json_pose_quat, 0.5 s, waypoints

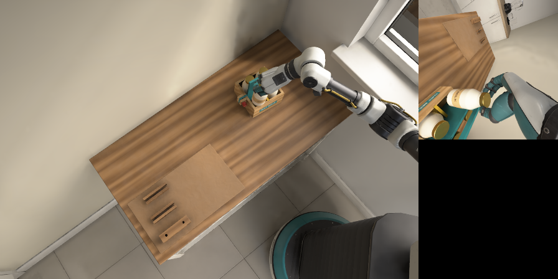R 554 -534 1049, 38 -34 -86, 65 76 -1, 28, tips 15 23 124, 25 68 126, 6 65 125, -10 43 56, -22 42 51. Base. Camera 598 70 2170, 9 -30 -95, -97 -22 -2
{"arm": {"position": [0.554, -0.534, 1.049], "rotation": [0.244, 0.330, 0.907, -0.096], "gripper": 0.028, "thumb": [0.015, 0.023, 0.124], "index": [0.025, 0.068, 0.126], "middle": [0.006, 0.065, 0.125], "ring": [-0.010, 0.043, 0.056], "little": [-0.022, 0.042, 0.051]}, "base": [0.000, 0.000, 0.000]}

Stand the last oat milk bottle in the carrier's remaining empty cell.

{"arm": {"position": [0.554, -0.551, 1.040], "rotation": [0.245, 0.338, 0.903, -0.099], "gripper": 0.014, "thumb": [0.018, 0.051, 0.114], "index": [0.022, 0.051, 0.121], "middle": [0.006, 0.053, 0.120]}}
